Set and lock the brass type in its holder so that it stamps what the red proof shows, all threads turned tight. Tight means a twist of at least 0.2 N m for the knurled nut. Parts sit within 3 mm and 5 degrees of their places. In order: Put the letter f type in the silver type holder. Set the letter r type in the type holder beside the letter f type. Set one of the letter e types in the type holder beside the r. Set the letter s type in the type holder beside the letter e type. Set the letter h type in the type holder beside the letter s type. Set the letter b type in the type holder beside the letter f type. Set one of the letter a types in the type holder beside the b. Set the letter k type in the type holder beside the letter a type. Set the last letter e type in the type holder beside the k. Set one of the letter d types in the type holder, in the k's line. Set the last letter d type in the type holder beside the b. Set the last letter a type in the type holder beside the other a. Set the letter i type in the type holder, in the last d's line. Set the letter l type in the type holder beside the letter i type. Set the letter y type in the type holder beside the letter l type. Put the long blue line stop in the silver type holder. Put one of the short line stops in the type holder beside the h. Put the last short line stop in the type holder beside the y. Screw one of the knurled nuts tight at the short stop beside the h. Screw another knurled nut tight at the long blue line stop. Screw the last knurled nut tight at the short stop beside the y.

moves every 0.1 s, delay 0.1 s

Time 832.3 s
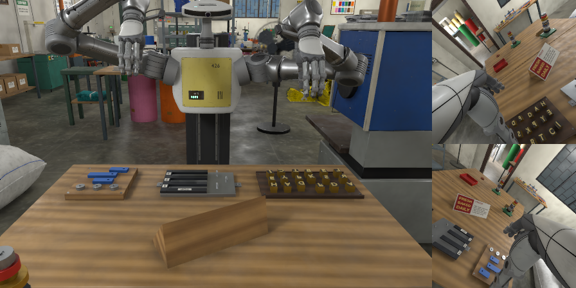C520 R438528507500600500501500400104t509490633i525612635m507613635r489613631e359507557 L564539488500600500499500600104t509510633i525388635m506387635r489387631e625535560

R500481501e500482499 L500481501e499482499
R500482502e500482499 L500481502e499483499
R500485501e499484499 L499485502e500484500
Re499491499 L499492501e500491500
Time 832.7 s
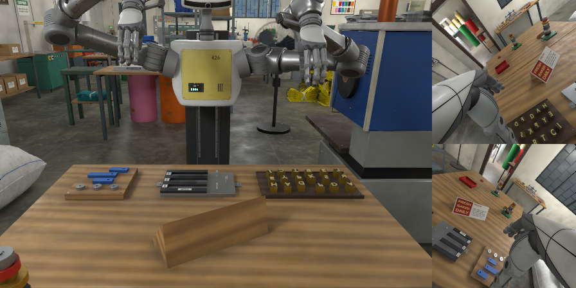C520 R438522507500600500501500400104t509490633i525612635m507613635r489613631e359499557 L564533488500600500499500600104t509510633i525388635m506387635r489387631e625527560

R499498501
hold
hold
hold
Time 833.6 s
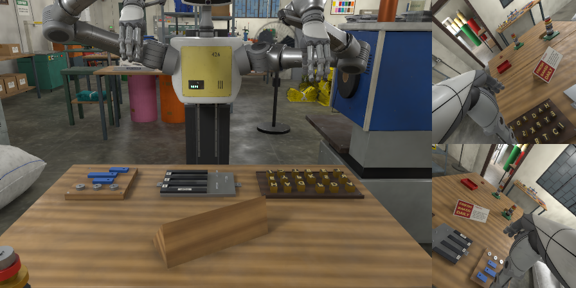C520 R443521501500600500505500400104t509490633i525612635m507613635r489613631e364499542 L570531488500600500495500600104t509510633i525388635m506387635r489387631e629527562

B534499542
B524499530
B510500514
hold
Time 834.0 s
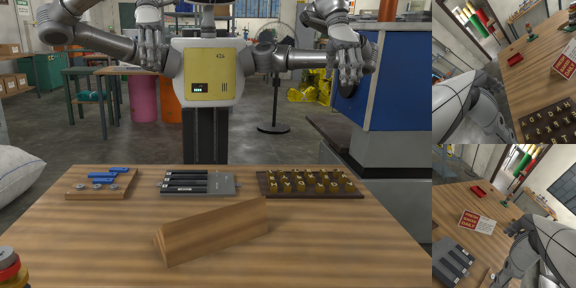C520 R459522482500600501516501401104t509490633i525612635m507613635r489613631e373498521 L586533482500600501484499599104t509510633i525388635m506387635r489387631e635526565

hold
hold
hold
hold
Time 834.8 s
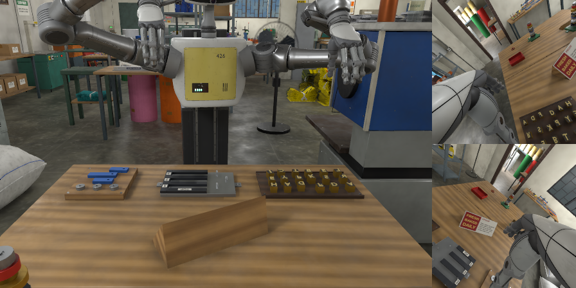C520 R458521484500600500516500401104t509490633i525612635m507613635r489613631e373499522 L586532484500600500484500599104t509510633i525388635m506387635r489387631e635526565

hold
Li499500500m500502500
Li497500500m499521498r499511501
Li494500500m498547484r499545493
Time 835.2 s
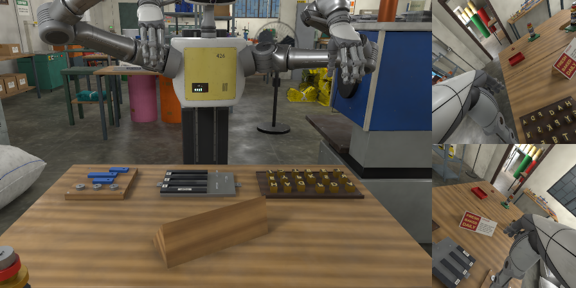C520 R458521484500600500516500401104t509490633i525612635m507613635r489613631e373499522 L586532484500600500484500599103t509510633i524387635m506395635r488390632e635527565

Li493500500m500557458r500563468
Lm501539455r501551444
Lm502516469r502522451
Lr501504475
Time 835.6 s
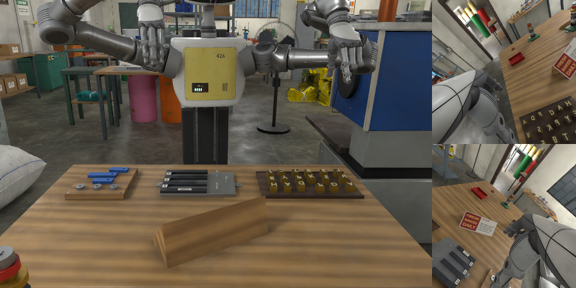C520 R458521484500600500516500401104t509490633i525612635m507613635r489613631e373499522 L586532484500600500484500599074t509510633i517389635m506451591r489456586e635527565

Lm500501493r500500492
Lm500500495
hold
Rr499489501
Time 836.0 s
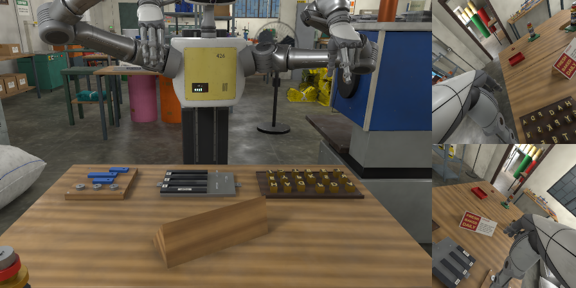C520 R458521484500600500516500401104t509490633i525612635m507613635r489613631e373499522 L586532484500600500484500599073t509510633i517389635m507453581r489457571e635527565

Rr499455493
Ri501500500r500437468
Rr501449444
Rr502478451
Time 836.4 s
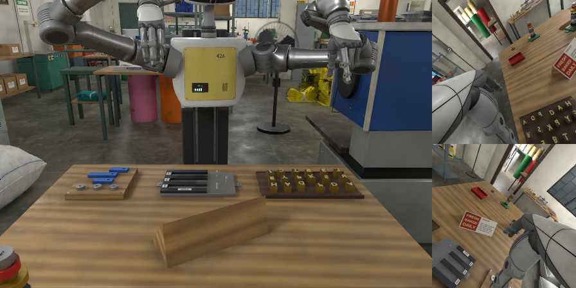C520 R458521484500600500516500401104t509490633i525612635m507613635r488554610e373499522 L586532484500600500484500599073t509510633i517389635m507453580r489457571e635527565

hold
hold
R498500501t500502501i500499500r500500498 Lt500498501i499501500
R491505500500503500500t501506501i500496501m500496500 L499504500t501494501i500504501
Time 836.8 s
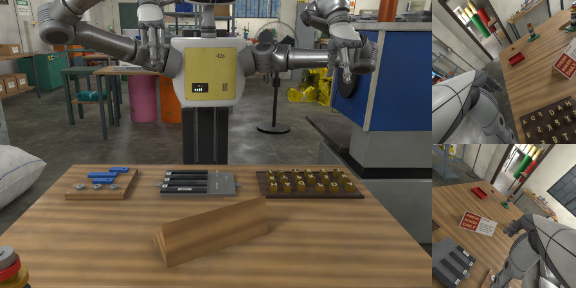C520 R458521484500600500516500401104t509490633i526612635m507613635r489543572e373499522 L586532484500600500484500599073t509510633i517389635m507453580r489457571e635527565

R481512499500506500500t501509501i500493501m500493500 L498509499t502491500i500506500
R465524496500512500500t502510500i500491500m500490500 L497518497t502490500i500507499
R451534494500516500500i500490500m500490500 L496526496t501494499i500507499
R444539493500518500500i500491499m500489500 L495530495499501500500t501495499i500508499
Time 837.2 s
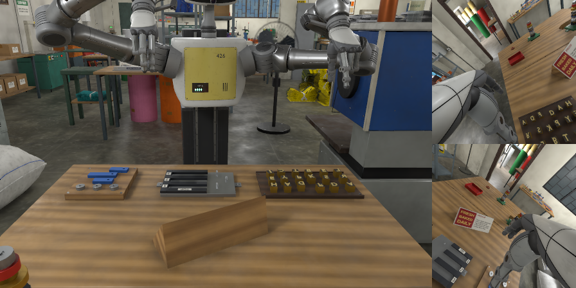C520 R448529482500600500503500400085t510501636i526602636m506604635r489543571e363502530 L585538483500600500484500599056t510499634i516400635m507453580r489457571e635531565

R443541493500519500500t500502499i500490500m500489500 L495531494t501493500i500509500
R445542493500519500500t501506500i500490500m500489500 L496531494t502491500i500510500
R445543492499519500500t501509500i500490500m500490500 L497532494t502490500i500510500
R445545492499519501500t502510500i500490500m500490500 L497533495t502489500i500510500
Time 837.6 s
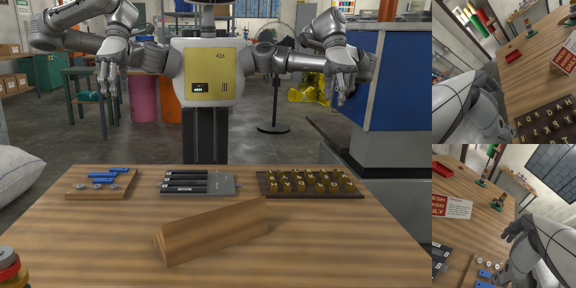C520 R421549478501600500472501404064t512508634i526588636m506588635r489543571e352506545 L583553479500600500485500599039t512489634i516413635m507453580r489457571e635539565

R445546493500519501500t502510500i500489500m500490500 L496533495t502489500i500510500
R445547493500519501500t502511500i500489500m500489500 L497533494499500500500t502491500i500511500
R445548493500519500500t502510500i500495500m500495500 L497534494499501500500t501493500i500504500
R447549493499518500500t502510500i500496500m500495500 L497536494t501493500i500504500
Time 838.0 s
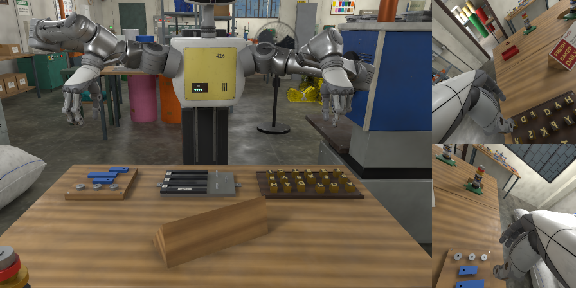C520 R400567474500600501450501414040t513519634i526575636m506576635r489543571e347509555 L582566477500600499485501599023t514478634i517424635m507453580r489457571e634547566

R450546493499517501500t500503499i500496499m500497499 L496536494t500495499i501510498m500500499r500500499
R463534495500513501500t501515497i499490498m500490497r500501497 L496536494499500500500t500502500i500501500m500499500r501500500
R478521497500508501500t500500501i500501500m501500500r500501500 L497537495t500501501i499499501
R491509499t499499501i500502501m500501501r500500501 L497538495t500497500i500502500
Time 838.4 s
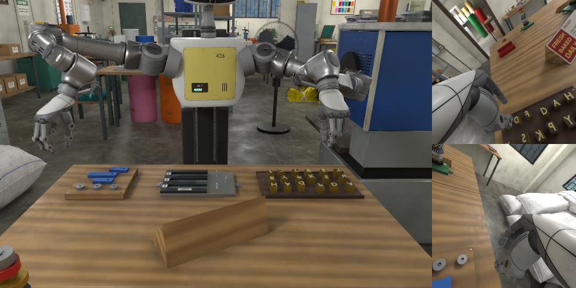C520 R381585471500600501432501426021t516532633i525568634m506569634r489544570e345512557 L580582473500600499486501599017t515474634i517428635m507453580r489457571e632557566

R498501500499501500500t499496501i500505501m500504501 L498538495499501500500t501481495i502519494m500500497r500499498
L498538495t500498500i499499500m500501500r499500500
Ri500501500m500501500 L497535495i499492502e493518501
R501499501 L498526496m500500502
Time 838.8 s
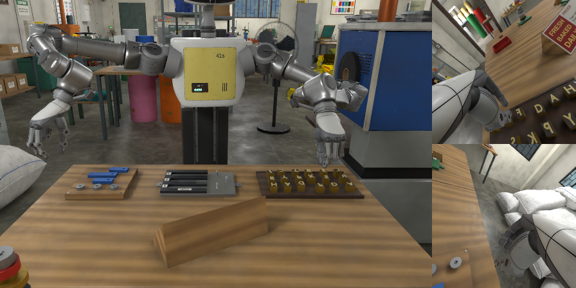C520 R380586471500600500431500428029t515528634i525573635m507573635r489544572e345512557 L579598471500600499487501599006t516466633i517434634m507453579r489457570e629566567

L499516498r500500501
L500506500499500500500
L500501501
hold
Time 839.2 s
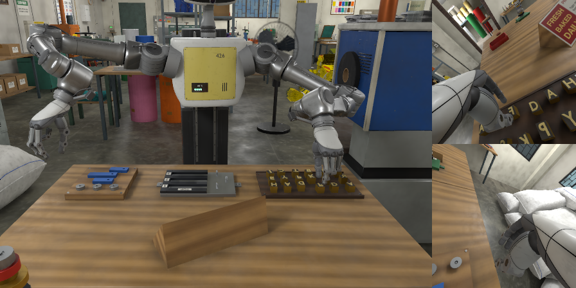C520 R380586471500600500431500428029t515528634i525573635m507573635r489544572e345512557 L578605470500600498487502599015t515471634i517427636m507453580r489457571e628568567

hold
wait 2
R501498501 L501498502
hold
R501498502
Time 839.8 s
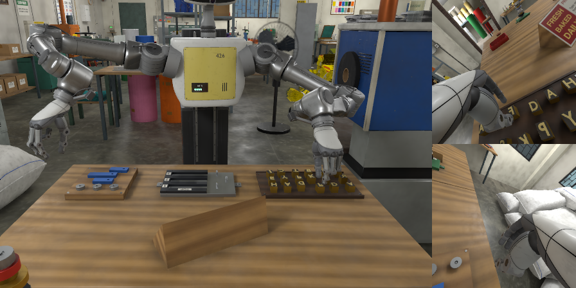C520 R380586471500600500431500428029t515528634i525573635m507573635r489544572e345512557 L578604470500600498487502599015t515471634i517427636m507453580r489457572e628568567

L501499501
hold
L501500501
L501505500
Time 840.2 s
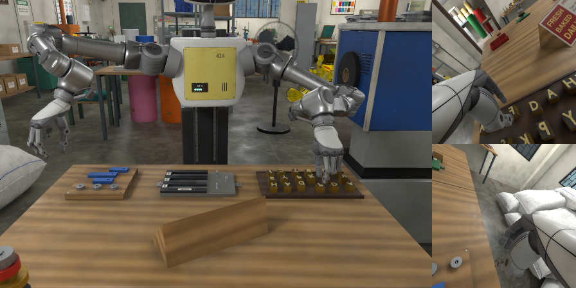C520 R380586471500600500431500428029t515528634i525573635m507573635r489544572e345512557 L579604470500600498487502599015t515471634i517427636m507453580r489457572e628568567

L500511500
L500514500
L501513501
L500509501
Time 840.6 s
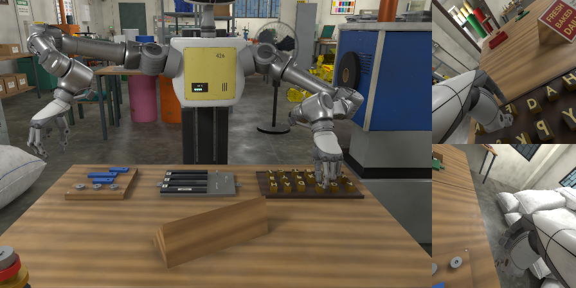C520 R380586471500600500431500428029t515528634i525573635m507573635r489544572e345512557 L579610470500600498487502599015t515471634i517427636m507453580r489457572e627571568

L500504501
hold
L501500501
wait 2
Lt500498500i499502500
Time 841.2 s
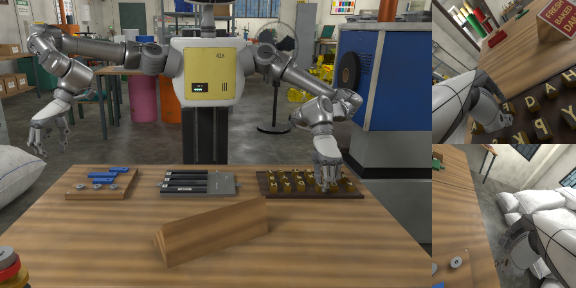C520 R380586471500600500431500428029t515528634i525573635m507573635r489544572e345512557 L579611469500600498487502599015t515471634i517427636m507453580r489457572e627572568

Lt501495500i500505500
Lt501495500i500506500
Lt501495500i501506500
Lt500498499i500504499
Lt500492498i501509497m500500498r500500498
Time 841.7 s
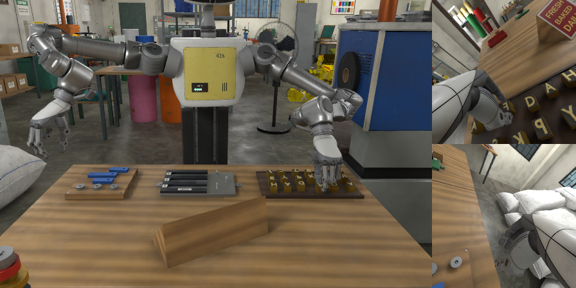C520 R380586471500600500431500428029t515528634i525573635m507573635r489544572e345512557 L579611470500600498487502599010t515468635i517431636m507453580r489457572e627572568

L500495501t501486496i502513495m500500496r500500497
L500489501t501485496i502513496r500500497
L499480501t501484495i502513496m500500497r500500497
L495474501t501484496m500500497r500500497
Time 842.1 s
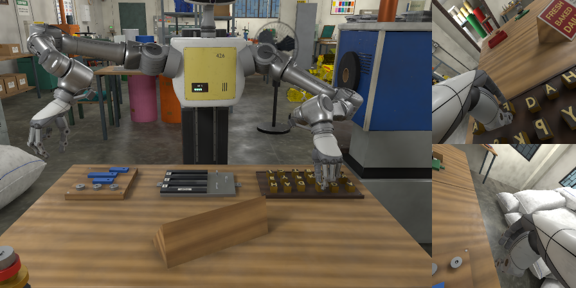C520 R380586471500600500431500428029t515528634i525573635m507573635r489544572e345512557 L579608470500600498487502599009t516468634i517433635m507453577r489457568e627570568

L489480502t501485496m500500497r500500497
L480490502499500500500t501485496i502514496m500500497r500499497
L460495502498501500500t501485496m500500497r500499497
L443495502498501499500t501486496m500500497r500499497e473512469
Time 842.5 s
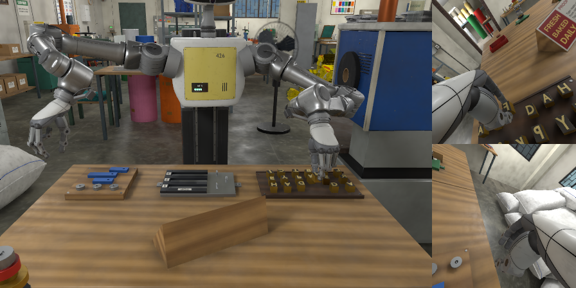C520 R380586471500600500431500428029t515528634i525573635m507573635r489544572e345512557 L569602470500600496487504599009t516467634i516432636m507452573r489456564e624570562

L433494503498501499500t501486496m500500497r500499497e466513464
L431494503498501500500t501486496m500500497e461513464
L432496504498502500500t501486496m500499497r500499499e457513466
L432497504497502500500t501486496r500498499e454512467
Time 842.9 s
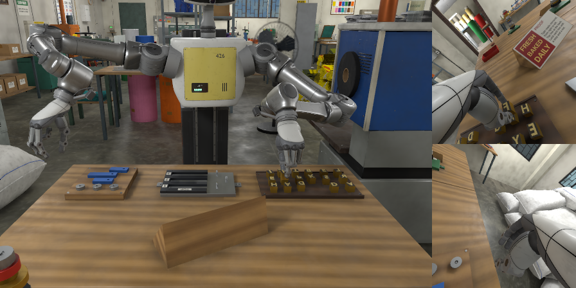C520 R380586471500600500431500428029t515528634i525573635m507573635r489544572e345512557 L543600470501600494489506599009t516467634i516432636m507452569r489455561e608576547

L433498504t501486496e451511469
L433499503498501501500t501486496e448508471
L433500503497502501500t501486496e447505474
L433501504497502500500t501486496e445504477
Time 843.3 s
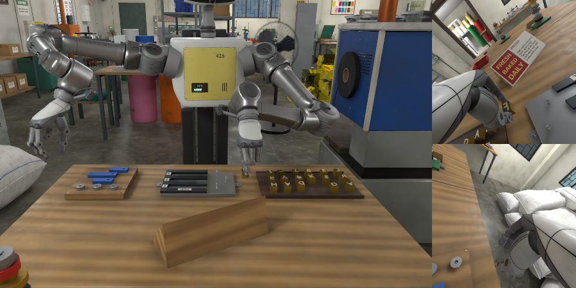C520 R380586471500600500431500428029t515528634i525573635m507573635r489544572e345512557 L511600470501599490491510599009t516467634i516432636m507451568r489453560e587579534

L433502504497502500500t501486496e443503481
L433503504t501486496e443501484
L435504504497501501500t501486496e443499488
L440503503497501501500t501486496e447498492
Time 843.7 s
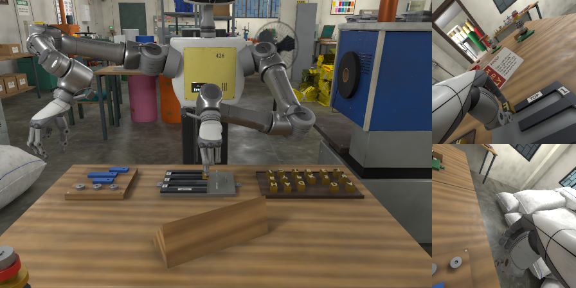C520 R380586471500600500431500428029t515528634i525573635m507573635r489544572e345512557 L482602471501599486493514599009t516467634i516432636m507451568r489453560e562580527

L455502503t501486496e460497495
L473501502498501501500t501486496e475498498
L489500501t501486496
Lt501486496
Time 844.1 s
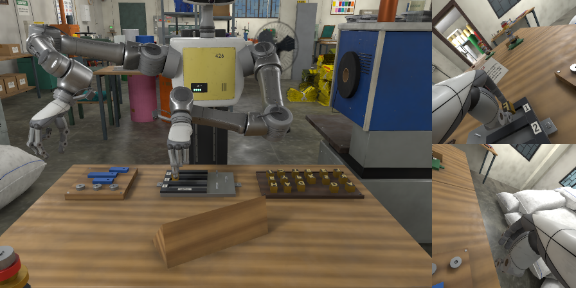C520 R380586471500600500431500428029t515528634i525573635m507573635r489544572e345512556 L468602471500599484494516598009t516467634i516432636m507451568r489453560e550579526

Lt501486496
Lt501486496
L501500501t501486496
L502507501500501501500t501486496
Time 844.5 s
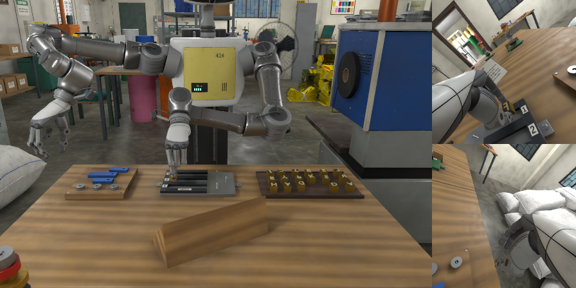C520 R380586471500600500431500428029t515528634i525573635m507573635r489544572e345512557 L468603471500599484494516598009t516467634i516432636m507451568r489453560e550579526

L503514500500501502500t501486496
L503512500t501486496
L501507501t501486496
L500503503t501486496
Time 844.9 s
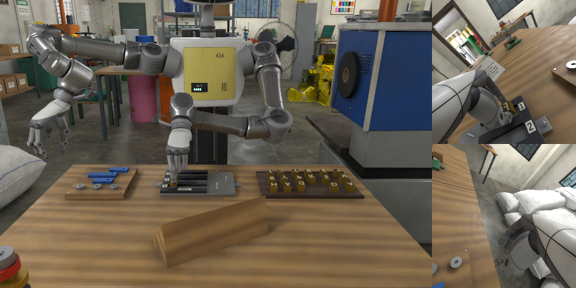C520 R380586471500600500431500428029t515528634i525573635m507573635r489544572e345512557 L468607471498599484494516599009t516467634i516432636m507451568r489453560e552582528

L500501504t501486496
L500500501503500500500t501486496
L500501499507500500500t501486496
L499502497509500500500t501486496
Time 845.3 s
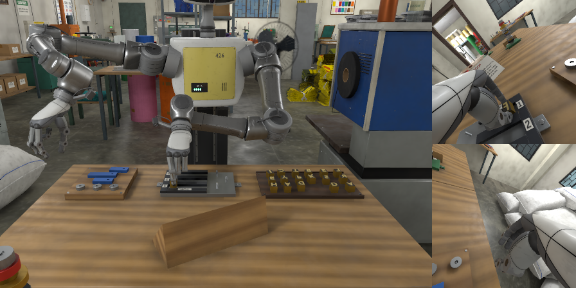C520 R380586471500600500431500428029t515528634i525573635m507573635r489544572e345512557 L468609471498599487494513599009t516467634i516432636m507451568r489453560e551582528

L498502497509500500500t501486496
L497501499506500500500t501486496
Lt501486496
L499500501t501486496
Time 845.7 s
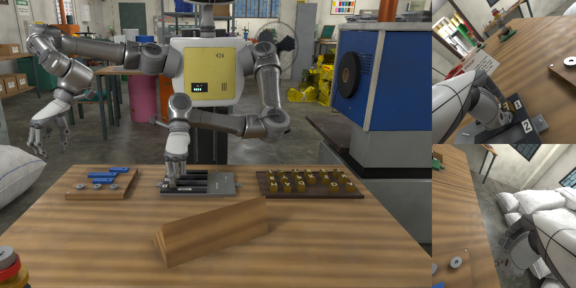C520 R380586471500600500431500428029t515528634i525573635m507573635r489544572e345512556 L467610471498600498494502600009t516467634i516432636m507451568r489453560e548581527

L500500501t500486496
Lt500486496
Lt500486496
Lt500489497i502511497
Lt500496499i501504499
Lt500501500i500499500
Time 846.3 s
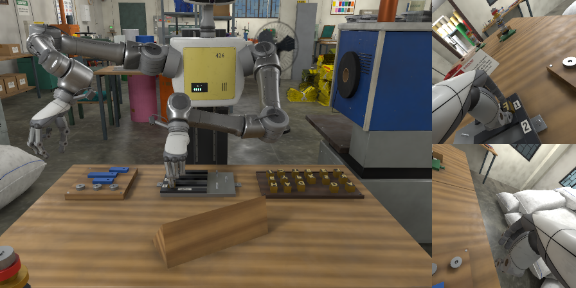C520 R380586471500600500431500428029t515528634i525573635m507573635r489544572e345512556 L467610471498600498494502600009t516467634i517432636m507451568r489453560e548581527

hold
Lt500501500
L501497501t500502500i500500499
L501493501t500503500i500498500e502494496
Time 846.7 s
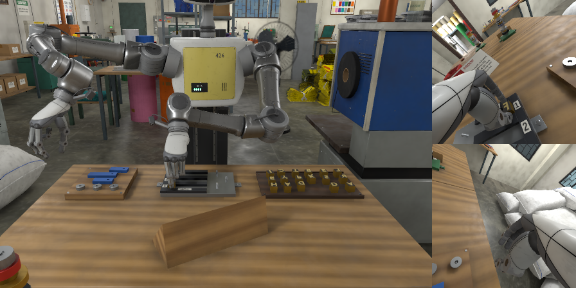C520 R380586471500600500431500428029t515528634i525573635m507573635r489544572e345512557 L467609471498600498494502600012t515469634i516430636m507451568r489453560e548581527

L503485501t500503500e505485491
L506480501500502500500t500501500i500498500m500500501r500501501e510479488
L513484502503508500500m500501506r500502505e520482491
L523492502507517500500r500503507e532488495
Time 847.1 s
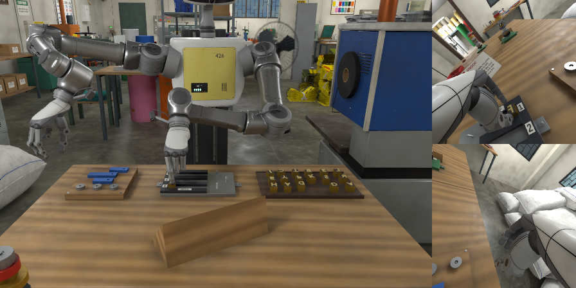C520 R380586471500600500431500428029t515528634i525573635m507573635r489544572e345512557 L469603471498600499499501600015t515471634i516428635m507452570r489454562e553574523

L544496503513531498500m500500505r500502507e554486499
L563496504518543495500i500501500m499499504r500501506
L572495505518549492500m499499504
L572495507515551491500m500500502
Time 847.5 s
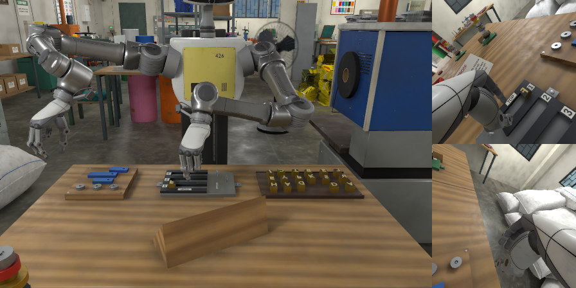C520 R380586471500600500431500428029t515528634i525573635m507573635r489544572e345512557 L489603473508598517543481588015t515471634i517428635m507452576r489456570e578565524

L571495508511551491500m500500502
L571496509508550491500m500500502
L572497509504550493500
L574498510502551495500m500500502
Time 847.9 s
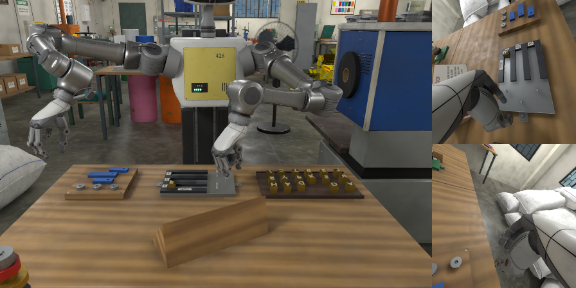C520 R380586471500600500431500428029t515528634i525573635m507573635r489544572e345512557 L519601476534593514586463534015t515471634i517428636m507452578r489456571e597554528

L576500512501551499500m500501501
L577500511501550502500m500501501
L578501510503550506500
L578502510506550508500
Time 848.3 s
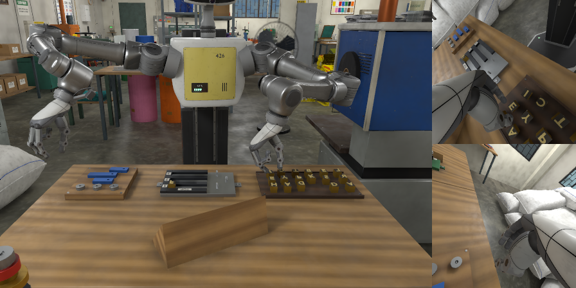C520 R380586471500600500431500428029t515528634i525573635m507573635r489544572e345512557 L555601480532594485584465459014t515471634i517428635m507453580r489456571e615549540

L578503508510550510500
L578504507513550510500e509482505
L575505506516549509500e499466492
L570504505518546506500e488462482
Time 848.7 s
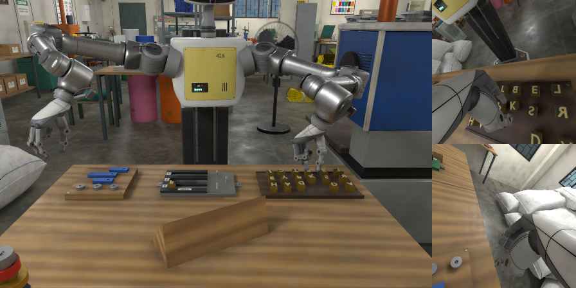C520 R380586471500600500431500428029t515528634i525573635m507573635r489544572e345512557 L586604484504599487537487408014t515471634i517428635m507453580r489456571e621541544

L553501504515534503500e485474482
L533500503509522500500e488485487
L516500502504511499500e491494490
hold
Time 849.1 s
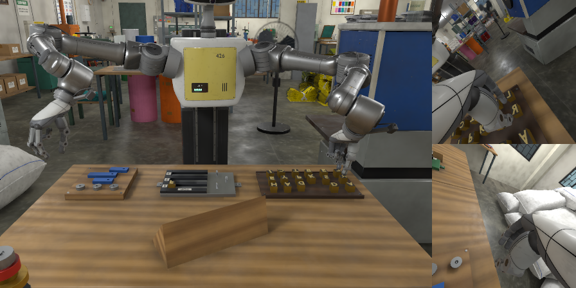C520 R380586471500600500431500428029t515528634i525573635m507573635r489544572e345512557 L601604485498600502502502400014t515471634i517428635m507453580r489456571e617532540

hold
L501500501500500499500
hold
hold
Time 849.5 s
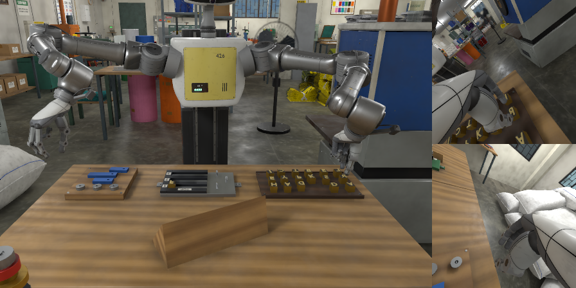C520 R380586471500600500431500428029t515528634i525573635m507573635r489544572e345512557 L601604485500600502502502400014t515471634i517428635m507453580r489456571e617532540

L500500501
hold
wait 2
L499506501500498500500e495499495
Re502499496 L498512501500497500500e493498493
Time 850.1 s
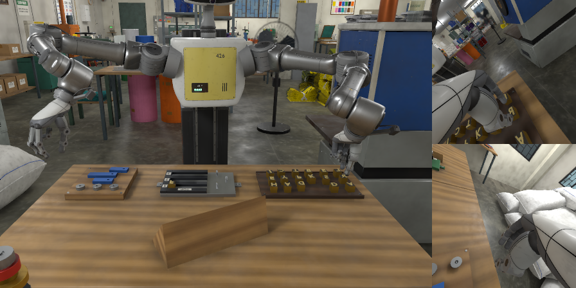C520 R380586471500600500431500428029t515528634i525573635m507573635r489544572e345512557 L601605485500600502503502400014t515471634i517428635m507453580r489456571e616532539

L499513501e494502495
L500512501e495505496
L501509502e497507498
L500505501e497505498
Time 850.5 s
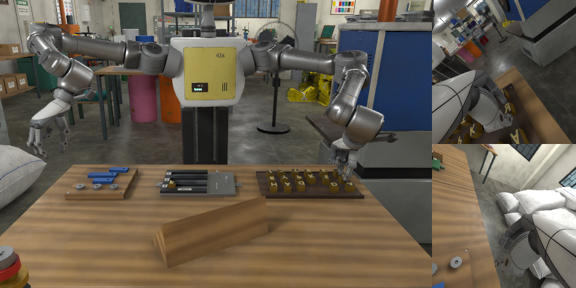C520 R380586471500600500431500428029t515528634i525573635m507573635r489544572e345511557 L601611485500600502504502400014t515471634i517428635m507453580r489456571e615533538

hold
hold
L501499502
hold
hold
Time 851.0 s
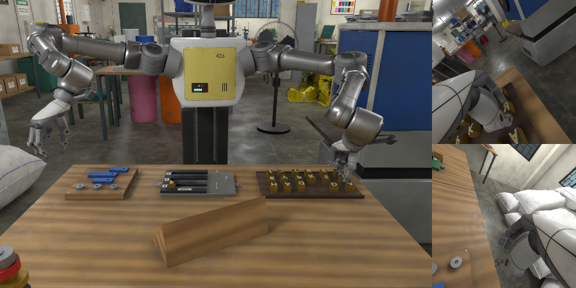C520 R380586471500600500431500428029t515528634i525573635m507573635r489544572e345511557 L601611485500600502504502400014t515471634i517428635m507453580r489456571e615533538

hold
Lt501497500i500503500
Lt501496500i500505500
Lt501496500i500505500
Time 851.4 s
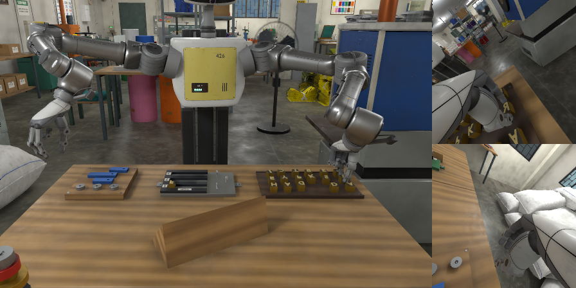C520 R380586471500600500431500428029t515528634i525573635m507573635r489544572e345511557 L601611485500600502504502400011t515469634i517430636m507453580r489456571e615533538

Lt499500500i500501500
Lt500495499i500506498m500500499
L500499501t501489497i502511496m500500497r500500497
L500495501t501485496i502514496m500500496
L500489501t501486496i502512496r500500497
